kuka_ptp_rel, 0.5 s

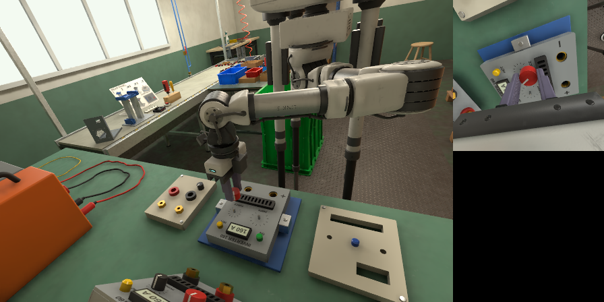R joints -45 96 86 113 82 91 25, 682 -92 96, 0 0 -100, -100 6 0, 31. Torso joints 635. Camera 1027 161 468, -70 -51 -50, -49 85 -17

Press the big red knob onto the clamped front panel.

PTP_REL {A1 -7.16, A2 -2.73, A3 0.34, A4 -1.14, A5 2.83, A6 0.88, A7 34.17}
GRIP(0.0)
SET_torso({t1 3.2})
